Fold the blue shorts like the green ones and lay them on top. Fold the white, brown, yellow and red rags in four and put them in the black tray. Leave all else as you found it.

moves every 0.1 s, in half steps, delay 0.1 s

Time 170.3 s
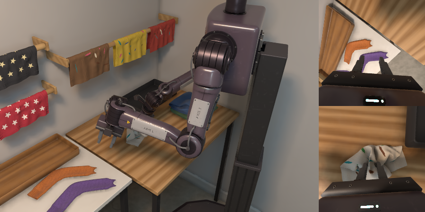C532 R478741580465591521550500587028e574657603 L446706499470595505594531483044e530663453

R514462509498490496500e517494515
R525476517498478492500
R531482521498474490500
R531482523498474488500
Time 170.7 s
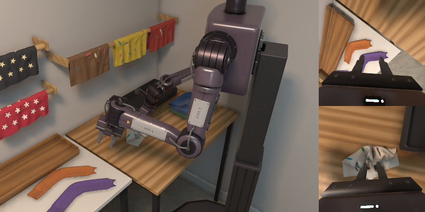C532 R482734583466593516540499592028e579656607 L446706499470595505594531483044e530663453

R531482521498472488500
R531482521498472490500
R531482521498474490500
R531484521498474490500
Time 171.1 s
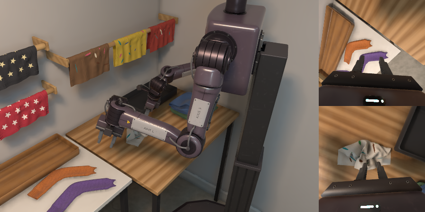C532 R488730588471596507520498598028e584655608 L446706499470595505594531483044e530663453

R529484519498476490500
R527486515498480490497
R520488511498484492497
R514492509498488494497
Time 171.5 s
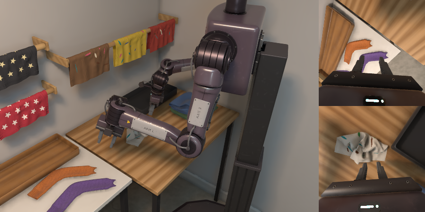C532 R494727591478597501502500600028e586655610 L446706499470595505594531483044e530663453

R506496506500494498497
R504498500500498500497
R502498498
hold
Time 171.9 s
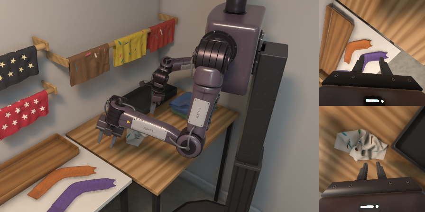C532 R496726592479598499498500600025e586654611 L446706499470595505594531483044e530663453

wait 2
B500500495
B500500481
B500500463
B500500451
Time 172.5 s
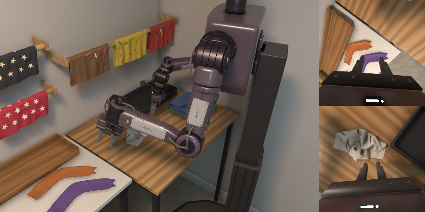C532 R497726594479598500501500600025e588654610 L445706502470595506593531481044e529663454

B500500447
B500500453
B500500468
B500500487
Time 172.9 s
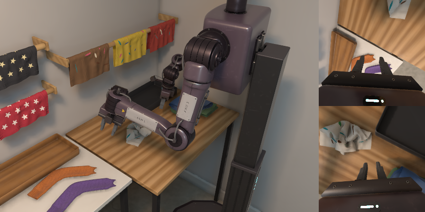C532 R511726606479598503516500599025e603654608 L446706523471595510589531467044e521663462

hold
hold
R497500497502494500500 L507506502 B500500499
R493502498502488500500 L513512509500500498496
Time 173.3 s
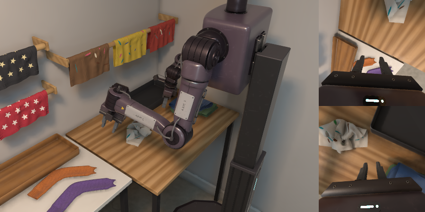C532 R513726607479598504518500598025e605654607 L446706526471595511589531465044e519663464

R491504498502482500500 L518518516499500494500
R487508499501476498500 L524524521500500494494
R485508498503474497500 L526526520500502494500
R484506494504474499500 L525526517500502494500
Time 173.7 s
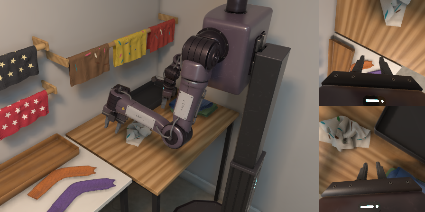C532 R511727607480598502505499600025e602654609 L450710530474596511589528465044e519663463

R486508493504474499500 L523526519500500494500
R488508495504474499500 L523526517500500494495
R486508495501474498500 L523524517500500494500
R487510497501474498500 L523526517499500494500
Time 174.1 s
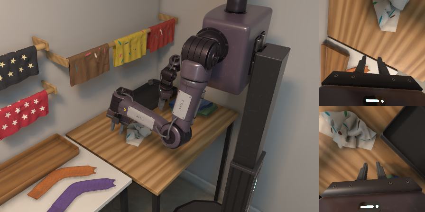C532 R507729606481598501484496599025e597653611 L454716534479597511590523464033e518662463

R487510497504474499500 L523526519499502494500
R488510495504474499500 L522526515500502494495
R488508495504474499500 L520524516500500494500
R489510497503474497500 L520524516500500494500
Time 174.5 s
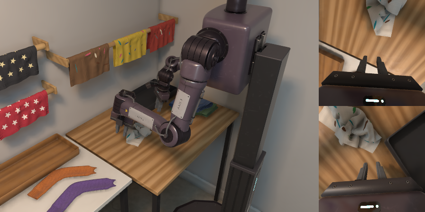C532 R504732606483598499465494593025e592652612 L459723538484598510591518463028e517662465

R486510495503474497500 L520524516500500494500
R488510495502474500500 L522524513500502494500
R489510497502474500500 L519522512
R491512496501474498500 L519522512501500496497
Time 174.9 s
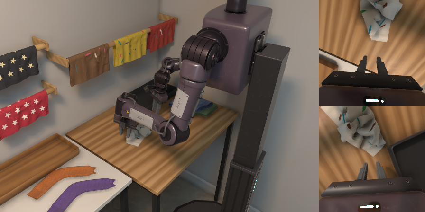C532 R501735605484599498446493584025e587651613 L463728542489599510592514463028e516663467

R490512494499474496500 L519524512500500494500
R488512495499474496500 L520524514499502494500
R489512497500474498500 L517522512499502496500
R491512496500474498497 L517522512501500496500
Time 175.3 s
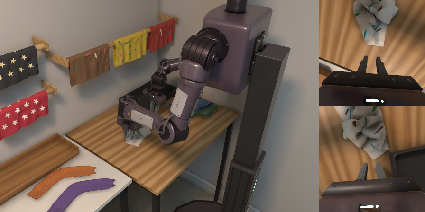C532 R498738605488599495430495571025e581649613 L467734545493599510592510462025e515663468

R491512496500474498500 L517522510500500494500
R490514494500474498497 L517522510500500494500
R491514496500474498500 L517522510501500496500
R491514496500474498500 L517522510501502496497
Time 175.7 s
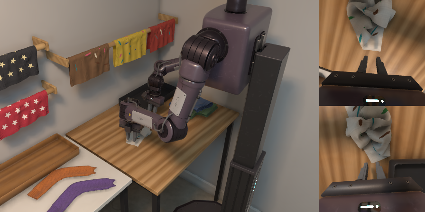C532 R496741604491599492417496556022e574648612 L471739548498599510592506462025e515663471

R493516496501474498500 L516522508500502494500
R491516496501474498500 L516520508
R493514496500476498500 L514518507499500496500
R495510495500480498500 L512514505499500496500
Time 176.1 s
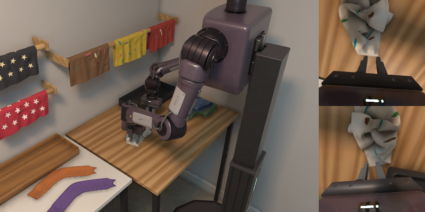C532 R493745603494599491407498538022e567646610 L474745550501599510592503461025e514662473

R497508497500486498500 L510510506
R500504498500490498500 L509508502501500498500
R501502498
hold
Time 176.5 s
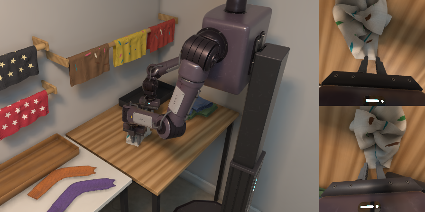C532 R492747603497599490403500526022e562644608 L476747551504599510592500461022e514662475

hold
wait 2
L502500500
R504504501 L502506501
R505512503 L503508503
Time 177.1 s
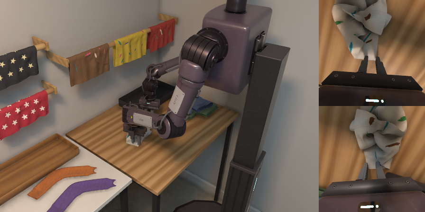C532 R492748603497599490403500526022e561644608 L476748551504599510592500461022e514662475

R505514503 L503508505
R502510501 L505508505
R502506500
R504506499 L502500500
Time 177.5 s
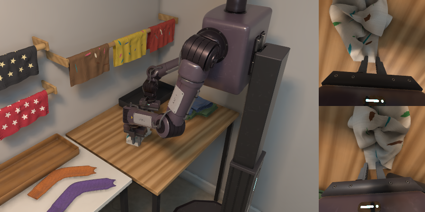C532 R492750604497599490403500526022e560644606 L477750552504599510592500461022e513662476

L500502498
R504504499 L500504498
L500506500
R504504499500500500496 L502506500500500500496
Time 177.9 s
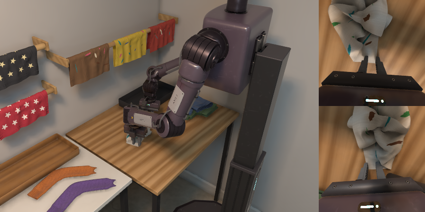C532 R492750604497599490403500526022e560644606 L477750552504599510592500461022e513662476

L501506498
hold
hold
L501504498
